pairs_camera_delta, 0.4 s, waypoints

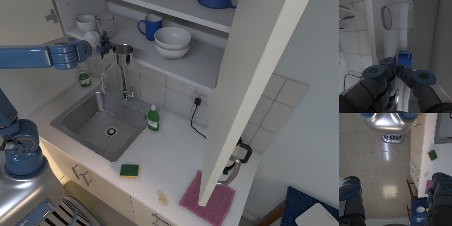R -451 130 549, -5 67 74, 60 -57 56, 115, tips 0 -72 116, 15 70 117, -15 70 117. L -251 -275 834, 33 -46 82, 16 -83 -53, 0, tips 0 11 115, 15 -7 119, -15 -8 120. Camera 1112, 5 -67 -74

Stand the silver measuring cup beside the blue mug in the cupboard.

R: position x=+0 y=+0 z=+0 | L: position x=-7 y=-20 z=-5 rotation rx=+0.6 ry=-2.2 rz=-3.1 thumb thumb_x=+0 thumb_y=-12 thumb_z=-8 index index_x=-1 index_y=+8 index_z=-4 middle middle_x=-1 middle_y=+12 middle_z=-7
